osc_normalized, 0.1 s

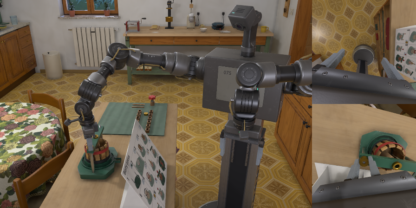R 536 -571 179, 0 0 -100, -67 -74 0, 26. L 538 108 339, 0 1 -100, 0 -100 -1, 110. Base. Camera 1411 263 932, -79 -44 -42, -47 88 -2

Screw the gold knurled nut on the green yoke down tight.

[0.000, 0.000, 0.000, 0.006, -0.001, 0.003, 0.25, 0.000, 0.000, 0.000, 0.000, 0.000, 0.000, -1.00, 0.000, 0.000, 0.000]
